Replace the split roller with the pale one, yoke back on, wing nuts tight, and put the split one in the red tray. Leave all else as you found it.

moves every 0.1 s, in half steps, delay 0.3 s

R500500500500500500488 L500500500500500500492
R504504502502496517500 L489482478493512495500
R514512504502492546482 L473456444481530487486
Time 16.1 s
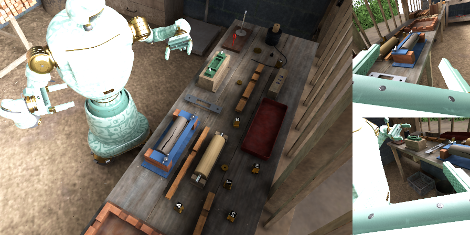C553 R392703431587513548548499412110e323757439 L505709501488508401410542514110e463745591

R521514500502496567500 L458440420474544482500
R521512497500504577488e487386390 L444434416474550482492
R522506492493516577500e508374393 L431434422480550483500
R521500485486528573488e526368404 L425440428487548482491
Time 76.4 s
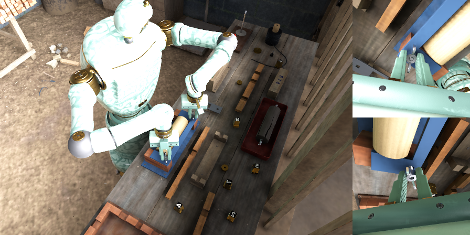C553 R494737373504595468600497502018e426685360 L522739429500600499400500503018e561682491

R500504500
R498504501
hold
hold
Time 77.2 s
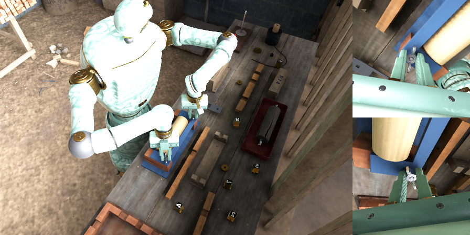C553 R494738373504595468600497502027e427685360 L522739429500600499400500503018e561682491

R501500502528500502500
R500500500530500504500
R498498501528500505500
R498498501524500503500
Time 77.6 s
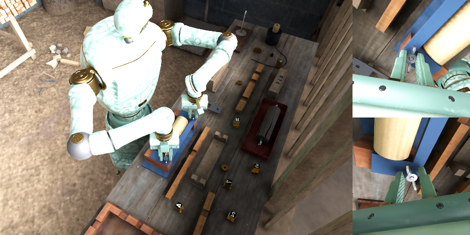C553 R494738374502598482600498502027e424687359 L522739429500600499400500503018e561682491

R501498502514500501500
hold
hold
R498500501500500500473
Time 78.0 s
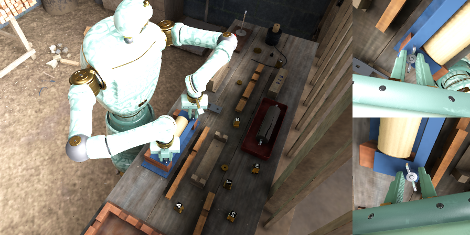C553 R494738374500600500600500502027e423689359 L522739429500600499400500503018e561682491

hold
hold
hold
hold
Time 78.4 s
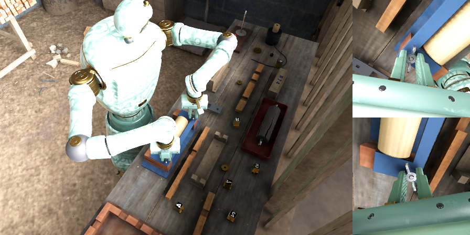C553 R494738374500600500600500502018e423689359 L522739429500600499400500503018e561682491

hold
R500500500500514500500 L500504503502514499500
R500500500500530500500 L500504503502528499500
R500502500500534500500 L498504501501534502500
R500502500500534500500e500516500 L498504501502534499500
R498502501500534500500 L498504501502534499500
R498504501500538500500 L498504501500540500500
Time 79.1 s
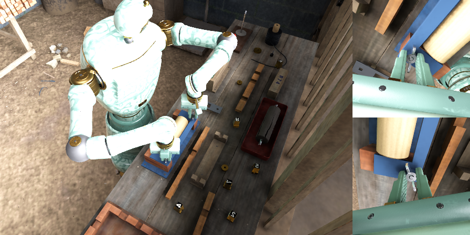C553 R494738374500600500599500487018e423690359 L522739429500600499401500516018e561681491

R498504501500564500500 L498504501500564500500
R498504501500582500514 L500504500500582500514
R498504501500556500500 L500504500500558500500
R500500500500520500500 L500500500500522500500
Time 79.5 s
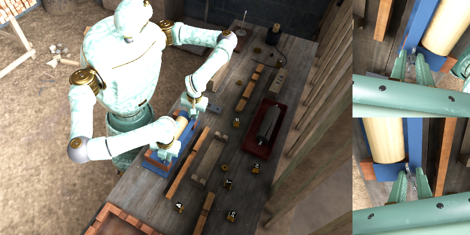C553 R494738374500600500591500458018e424693359 L522739429500600499411501545018e561679491

hold
R500496500500500500520 L501498502500500500520
R507488496 L506490498
R516480494 L515480495
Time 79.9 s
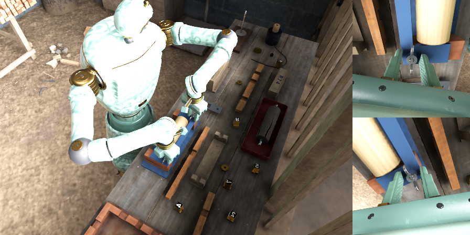C553 R494739374500600500572500430032e424694359 L522740429500600500432500573032e560678491

R527482503500498500500 L528482502500498500500
R537490513499496498500 L538490510
R539496506 L539496503500498500500
R535498491500498500500 L535498488500496500500
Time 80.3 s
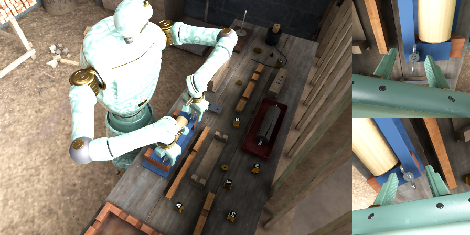C553 R496736373500600500572500430052e427692360 L525737428500600500431500573052e561676493

R523500475500498500500 L523498475
R514500464499496498500 L511500464
R496500459 L493500458499498498500
R480500459500498500500 L479500460
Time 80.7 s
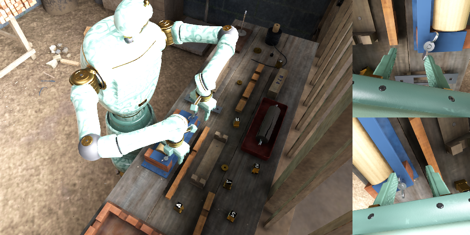C553 R504735373500600500573501432052e434691361 L533736427500600500430500571052e561676494

R467500468500496500500 L465498469499498498500
R459500480 L457500481500496500500
R458500497 L459500498500496500500
R462500514500496500500 L463498516
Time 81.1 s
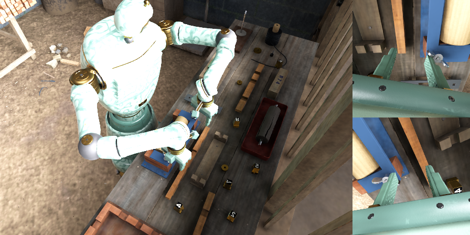C553 R502735364500600500575500433052e430690360 L531736419500600500429500571052e557676486

R475498529e483510496 L476498531498498501500
R487498540 L490498540500496500500
R505498546498496501500 L507500544
R519498544 L522500541500498500500
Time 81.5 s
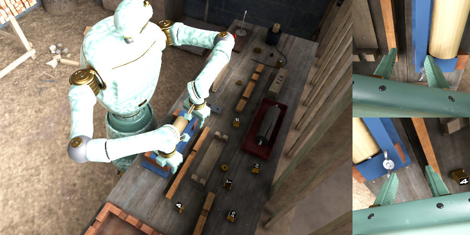C553 R495736364501600500576499435051e423691359 L523737420500600500428500569051e557676485

R533498535501498502500 L534500534501498502500
R541500523503498500500 L541500520501498502500
R539500503502498499500 L541500502500498500500
R534500487499496498500 L532500485500498500500
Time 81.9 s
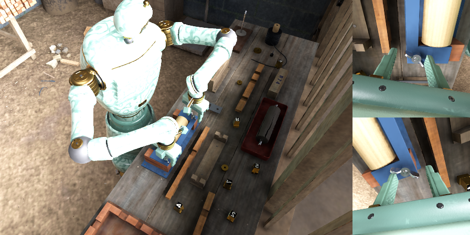C553 R496736373500600499577500437052e428692360 L525737428500600499426501568052e561676493

R521498472 L521498472
R511498461500498500500 L509498461500498500500
R495500457500498500500 L490500458499496498500
R479500460499498498500 L476500460
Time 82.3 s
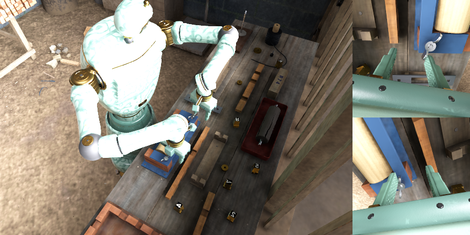C553 R504736373500600500579500439052e434691361 L533737427500600500425500566052e561676494

R465500469499496498500 L465500472499498498500
R457500481 L457498484500498500500
R459500501500498500500 L460498503500498500500
R466498519500496500500 L466498519500496500500
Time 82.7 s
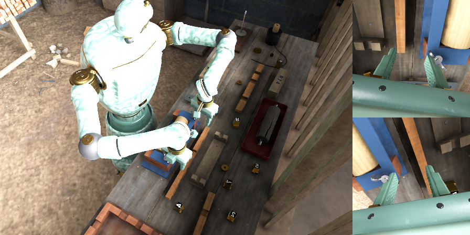C553 R503736365500600500580500440052e430690360 L531737419500600500424500565052e557676486

R479498534 L479500534
R490500543 L492500543
R507500544501498502500 L509500545500498500500
R521498543501496502500 L524498540
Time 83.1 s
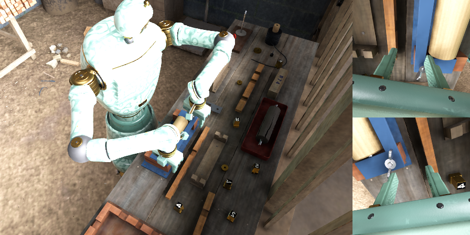C553 R495736365501600500581499442051e423691359 L523737421500600500423500564051e557676486

R534498534500496500500e540506510 L536500530501498502500
R541498520500498500500e542506512 L541500517501498502500
R540500500500498500500 L538500499500498500500
R531500484500496500500 L531498481500498500500
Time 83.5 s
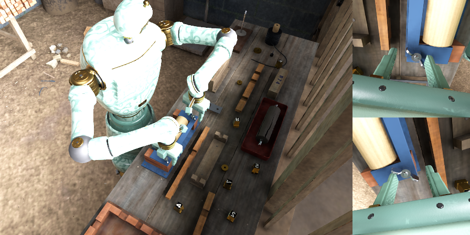C553 R497736374500600500583500444052e429691360 L526737429500600499422501563052e561676494

R519498467 L519498467
R507500459499498498500 L505500459499496498500
R490500458499498498500 L488500458
R475500461500498500500 L473498462
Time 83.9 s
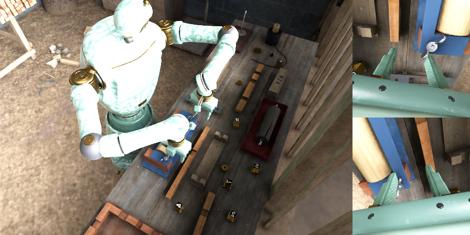C553 R505736373499600500584501446052e435691362 L534737427499600500421499561052e561676494

R465500469500496500500 L462498474499498498500
R460500484 L458500488500496500500
R463498506499498498500 L461500507e497508490
R469498522500498500500 L470498523500498500500e505508506
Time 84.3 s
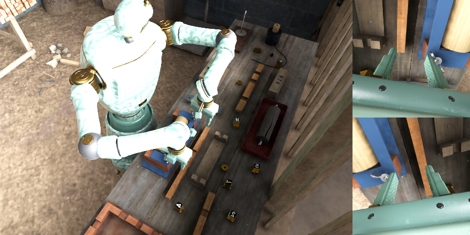C553 R502736365500600500585500447052e430690360 L531737419500600500420500560052e557676486

R477498535501496502500 L482498537
R491498545 L494500545500498500500
R509500548500496500500 L512500545500496500500
R524500543 L528500539
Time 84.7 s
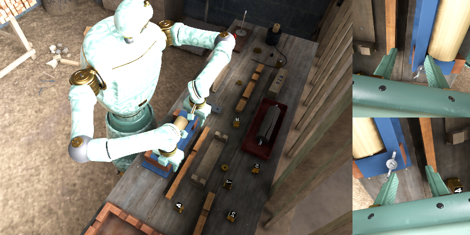C553 R495736366500600500586500448051e424691359 L524737421500600500419500558051e558677487

R535498531500498500500 L539500527501498502500
R540498516500498500500 L540498513501498502500
R536498496500498500500 L537498494500498500500
R530500480500496500500 L529500478
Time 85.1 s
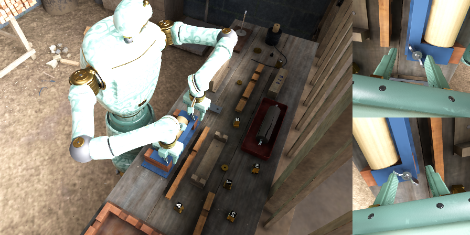C553 R498736375500600500587500450052e429691360 L527737430500600499418501557052e562677495

R518500466 L516500463499498498500
R505500456500498500500 L502500456499496498500
R488500455500498500500e485504495 L483498459
R475498461499496498500 L470498465500498500500
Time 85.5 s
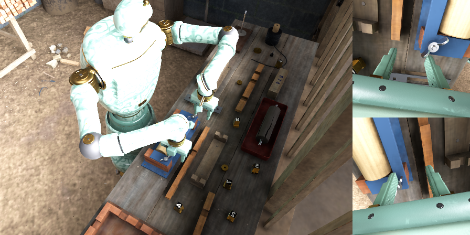C553 R505736373500600500588500453052e435690362 L534737427500600500417500556052e562677494

R465500475 L462500477500498500500
R460500490500498500500 L459500493500498500500
R462498511500496500500 L464498513500496500500
R470498523 L471498525
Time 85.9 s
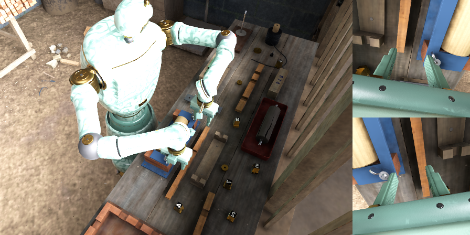C553 R502736365500600500589500454052e429690360 L530737419500600500416500554052e558678486

R482498518 L482498518
R491498508
hold
hold
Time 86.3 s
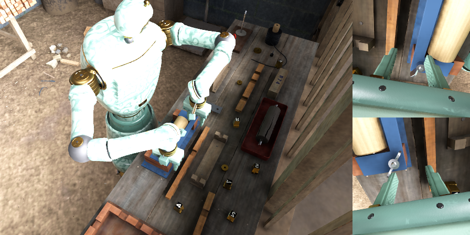C553 R495736366501600500590499456051e424691359 L524738422500600500415500552052e558678486

hold
hold
hold
R500498503
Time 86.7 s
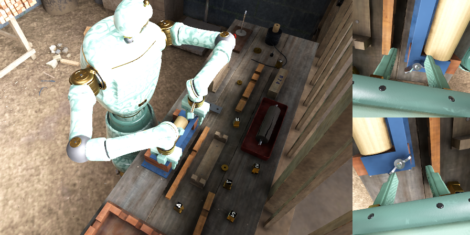C553 R495736367500600500590500456052e423691359 L523737422500600500415500552052e558678486

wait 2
R501498523500498500500 L501500523
R501500541500498500482 L503500540500498500482
R496500538 L497502537
R490502522 L493502522
R491502508 L494502511
hold
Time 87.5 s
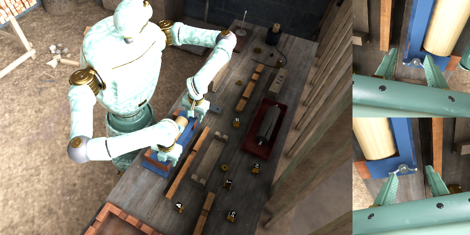C553 R495737372500600500590500457036e424691359 L523737427500600500414500552034e560678490

hold
hold
hold
hold
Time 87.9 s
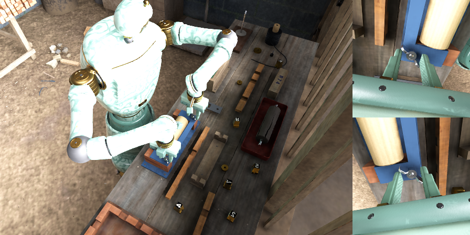C553 R494737374500600500590500457034e424691359 L522738429500600500414500552034e561678491

hold
R500498500500534500500 L498500501499534498500
R500498500500568500500 L498500501499570498500
R498500501500580500500 L498498501500582500500
R500500503500580500500 L498498501501580502500
R500500503500580500500e507524502 L498498501500580500500
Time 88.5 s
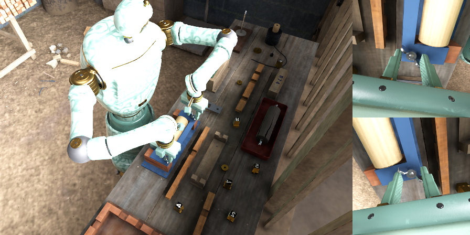C553 R494737374500600500576500435034e424692359 L522738429501600500431501572034e560677491

R500500503500582500500 L498498501500582500500
R500500503500582500500 L500498500500582500500
R500500503500578500500 L500498500500578500500
R500498503500550500500 L500498500499550498500
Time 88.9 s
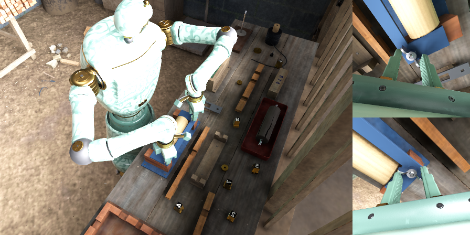C553 R494737374500600500525500403035e425697359 L522738429500600500485500599035e560674491

hold
R498498501500508500500 L500498500500508500500
hold
hold
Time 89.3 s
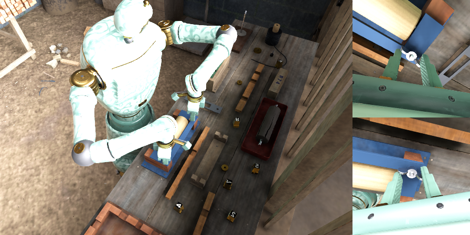C553 R494737374500600500491500400035e425698359 L522738429500600500519500598035e559672491

R498498501500490500500 L500496500499490498500
R498492501500474500505 L500492500499474498505
R500476503500472500500 L498476501500470500500
R498460501500476500500 L498458501500474500500
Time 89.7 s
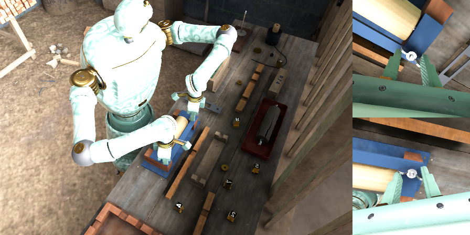C553 R494737374500600500495500400034e425698359 L522738429500600500515500599034e559672491

R500448500500486500500 L498446501500486500500
R500442497500496497507 L501442502499498498506
R505440485501500489500 L512440505498510491500
R511440472503502479510 L525444508497520484506
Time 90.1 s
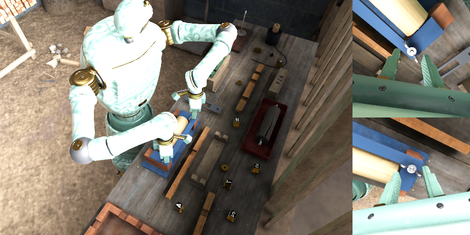C553 R494729374500600500513500401040e425692359 L522730429500600500497500600040e558668492

R514452464503502473500e475508495 L529458509494524481500
R516468460504502470509 L532472510495524478506
R516478460505502469500 L535480510495524478500
R515478459504502468509 L535482507495524478507
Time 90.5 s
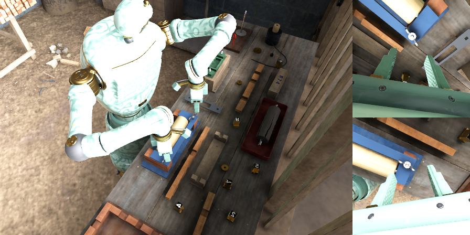C553 R496717368514599501512500401057e422689358 L527719430510599496509503600052e557660496

R515478459504502468500 L533484508495524478500
R514480461504502470505 L533484508495524478506
R512484468502502475500 L533484508496524480500
R507488478500502482500 L532484510496524480506
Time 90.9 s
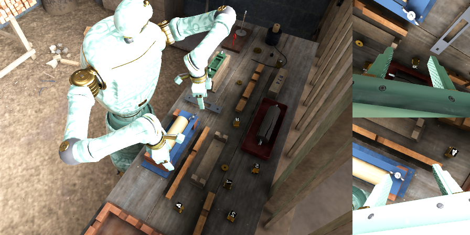C553 R499712359537593504511500401075e415695358 L535715432525596488528505596065e556655502

R504492489501500492500 L532484510495526478500
R500496497500500497500 L531484508493524480503
L525486505494518484500
R498500501 L517490504498512489500
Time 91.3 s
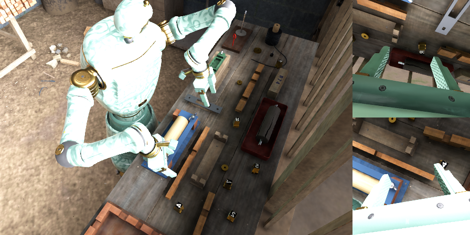C553 R501710353549587505510500401080e412698358 L542712433536591478547502588077e557652509

L508494503500506494500
L501498502499502498500
hold
hold
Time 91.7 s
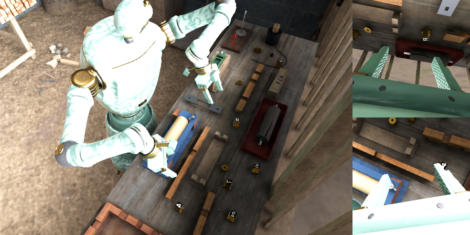C553 R501710353550587505510500400080e411698358 L547709434541587472556500583080e557652513

hold
hold
hold
hold
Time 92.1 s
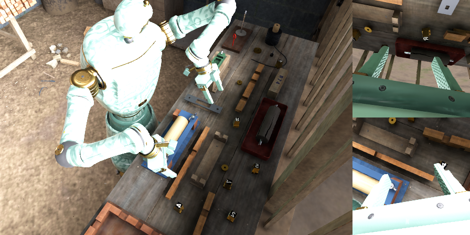C553 R501710353550587505510500400080e411698358 L546710434541587472556500583080e557652514

hold
hold
hold
hold
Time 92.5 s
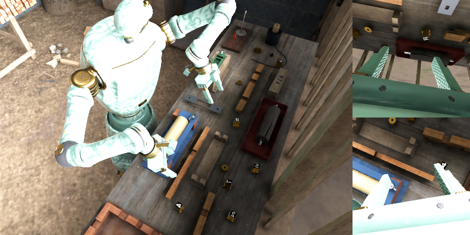C553 R501710353550587505510500400080e411698358 L546710434541587472556500583080e557652514

hold
hold
hold
hold
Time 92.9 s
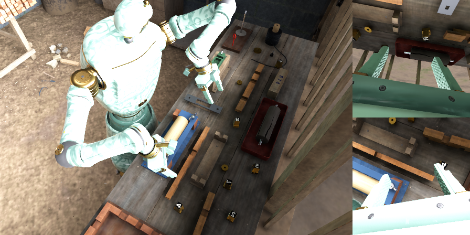C553 R501710353550587505510500400080e411698358 L546710434541587472556500583080e557652514

done
